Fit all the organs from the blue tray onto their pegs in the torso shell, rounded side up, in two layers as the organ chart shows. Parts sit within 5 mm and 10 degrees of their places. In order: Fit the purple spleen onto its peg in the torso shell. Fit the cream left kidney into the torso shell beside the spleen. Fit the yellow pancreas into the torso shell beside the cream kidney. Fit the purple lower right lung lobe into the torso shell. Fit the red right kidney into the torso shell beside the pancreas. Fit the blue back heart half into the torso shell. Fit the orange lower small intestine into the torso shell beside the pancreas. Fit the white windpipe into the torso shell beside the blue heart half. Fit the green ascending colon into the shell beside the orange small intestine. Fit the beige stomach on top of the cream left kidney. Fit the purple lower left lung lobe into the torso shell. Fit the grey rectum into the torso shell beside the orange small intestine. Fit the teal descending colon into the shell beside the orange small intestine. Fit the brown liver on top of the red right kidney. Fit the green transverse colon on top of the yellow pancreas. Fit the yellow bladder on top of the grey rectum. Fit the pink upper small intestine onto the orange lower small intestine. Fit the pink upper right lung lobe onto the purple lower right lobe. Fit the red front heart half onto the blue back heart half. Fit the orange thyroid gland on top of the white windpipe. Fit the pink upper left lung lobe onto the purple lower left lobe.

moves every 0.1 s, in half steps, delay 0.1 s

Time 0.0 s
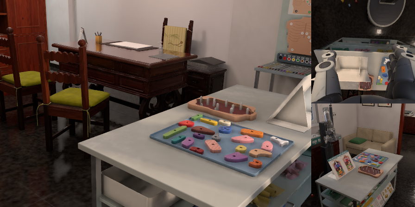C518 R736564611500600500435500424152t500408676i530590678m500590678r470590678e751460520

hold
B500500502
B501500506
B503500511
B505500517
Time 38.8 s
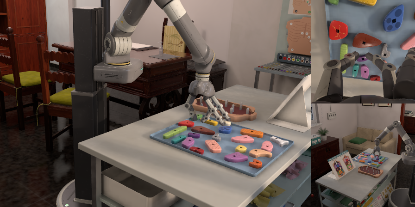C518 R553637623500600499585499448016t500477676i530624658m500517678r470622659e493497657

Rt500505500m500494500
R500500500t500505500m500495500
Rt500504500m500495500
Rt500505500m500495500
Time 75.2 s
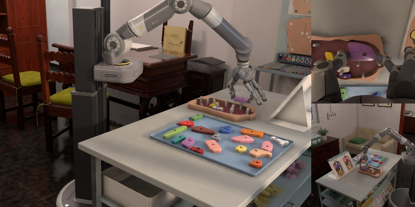C518 R620636703510599510574500433074t500450676i530617663m500547678r470618662e530514687

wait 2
R498504500
R494508503500498500500
R495508505
R496504503
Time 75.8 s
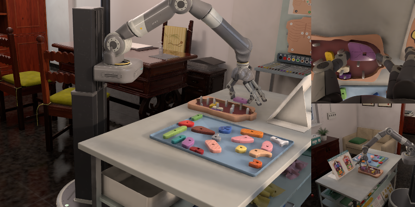C518 R619637703509599510575500433074t500450676i530618663m500547678r470619662e530514687

R498506500
R500510500
R500512500
R500512500
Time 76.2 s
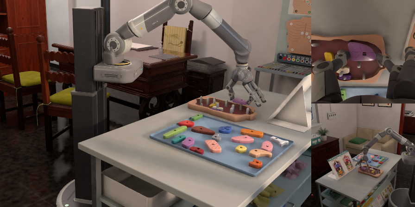C518 R619639703509599510575500434074t500450676i530618663m500547678r470619662e531515687

R500512500
R500512500
R500518500
R498524500
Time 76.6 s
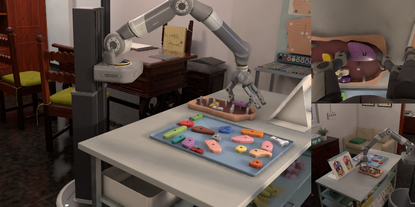C518 R619642703509599510575500434074t500450676i530618663m500547678r470619662e532516687

R498524500
R500518498
R500512498
R500508500
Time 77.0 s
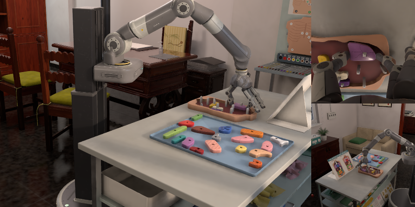C518 R619646703509599510575500434074t500450676i530618663m500547678r470619662e533519687

hold
hold
hold
R500500500t500508499i500503497m500488498r500504497
R500502500t500499500i500501500m500499500r500500501
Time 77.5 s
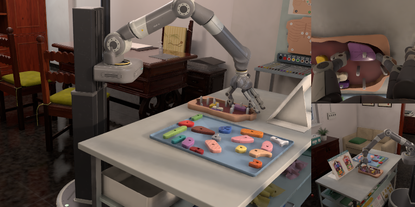C518 R619648703509599510575500434074t500450676i530618663m500547678r470619662e534519687

Rt500498500i500500501m500501500
R500498500t500497500m500502500
Rt500497500i500499500m500503500
Ri500502498
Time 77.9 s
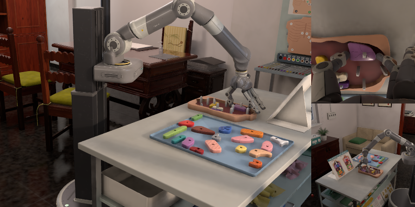C518 R619648703509599510575500434078t500447676i530619662m500549678r470619662e534520687

R498490500i500501499m500502500r500501499
R498476498i500503497r500503497
R498460498i500503497m500501500r500505496
R497448492500498500500i500504496
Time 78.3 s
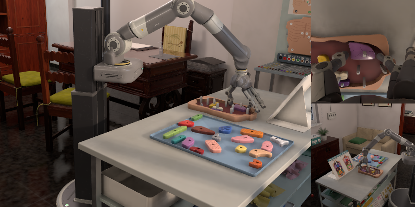C518 R619645703510599510575500434082t500446676i530620661m500551678r470620661e533518687

R484448470500488500500r500503498
R468458444498480500500i500502498
R460476429498476502500
R460492431499476504500r500502498
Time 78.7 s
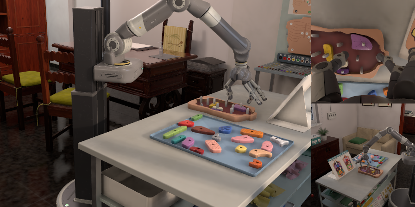C518 R616636699509599510579499438083t500445676i530623658m500552678r470624658e527511684

R470500443498480502500i500501500r500502498
R479502461500486502500
R487500482500492502500
Rr500503497
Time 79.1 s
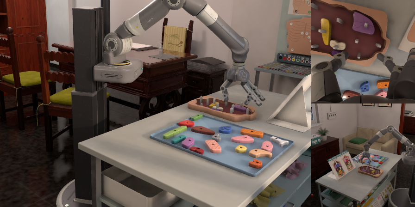C518 R608634684507599511588499453083t500445676i530626656m500552678r470623659e522509677

hold
hold
R487498476500492500500t500504500m500496500r500502498e489500479
R473496447498482500500t500512500m500488500
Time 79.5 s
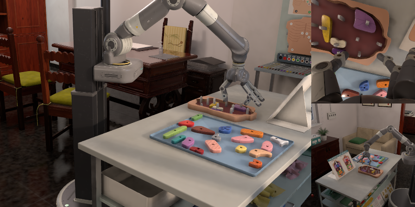C518 R608634684506599511589500454083t500445676i530625657m500552678r470622659e522509676

R457494419498474500500t500512500m500488500
R447492404498466502500t500512500m500488500
R442494397496464503500t500512500m500488500
R442498397496464501500t500512500m500488500
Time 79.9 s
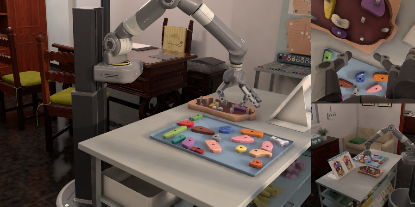C518 R599633668503599510596500472060t500457676i530625657m500540678r470621660e516508667

R442500399496464501500t500501500m500499500
R442500399496464503500t500509498i500498502m500488497r500501499
R442498397496464503500t500504500i500499500m500497500r500503497e459504453
R442500397496464501500
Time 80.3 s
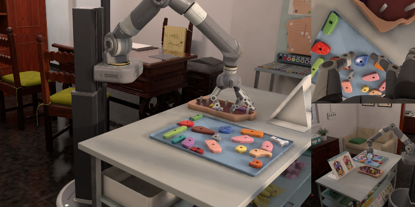C518 R586632645501600508600499500042t500465676i530624657m500530677r470621660e507506658

R440500397496464501500t500504499i500501499m500494499
R442500399496464501500t500515496i500500499m500477492r500500499
R444500399496464501500t500504499i500504496m500495499r500504497
R442500397496464501500t500497502i500505496m500509503r500503497
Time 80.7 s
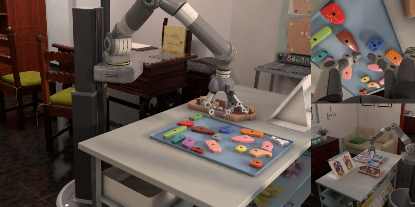C518 R573632623499600505596500528022t500473674i530620661m500518675r470620661e498508648

R442500399496464499500i500503497r500503497
R440504399496464499500i500503497r500505496
R442514401496464499500i500505496
R445528403496466499500e464536454
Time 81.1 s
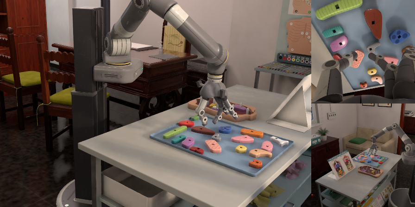C518 R561633600499600503584500554032t500471676i530618663m500526678r470618663e489510640

R450538410498468498500r500505496
R455540421498472498500i500505496
R466532440496478499500r500502498
R476522459496486499500i500502498
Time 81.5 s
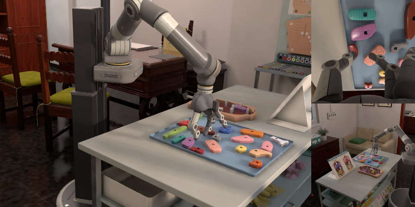C518 R549640580500600501569499573033t500470676i530623658m500527678r470624658e482519630

R487510480498492500500
R497504494
hold
hold
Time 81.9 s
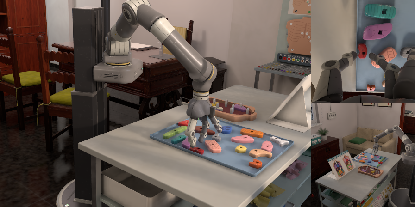C518 R546643574500600500563500578033t500470676i530625657m500527678r470625657e481523628

R504508503498498498500
R509518507498494498500
R509524509500494500500
R505522505
